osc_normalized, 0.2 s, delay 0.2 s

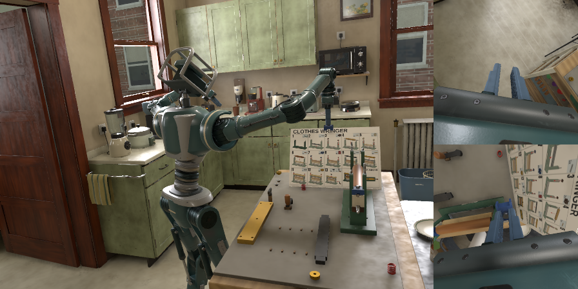R 473 -459 343, 0 0 -100, 85 53 0, 12. L 531 392 386, 63 -16 -76, -25 -97 0, 20. Base. Camera -861 -1367 655, 59 77 -23, 78 -62 -10

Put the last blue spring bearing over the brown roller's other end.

[0.002, -0.288, -0.071, 0.014, 0.003, -0.011, 0.83, 0.000, 0.000, 0.000, 0.000, 0.000, 0.000, 0.64, 0.000, 0.000, 0.000]
